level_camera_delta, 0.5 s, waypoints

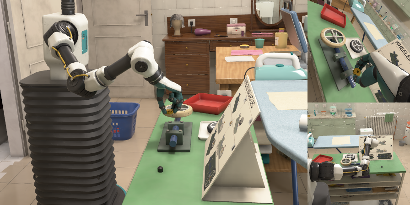R 37 438 1369, 0 100 1, 89 0 45, 21, tips 16 28 124, 24 64 126, 6 65 125, -10 42 56, -22 41 51. Base. Camera 588, -1 29 96, 100 4 0

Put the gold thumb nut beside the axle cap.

R475512371499549500485t501516496i498491498m499492497r500500500l500500500 B500500500
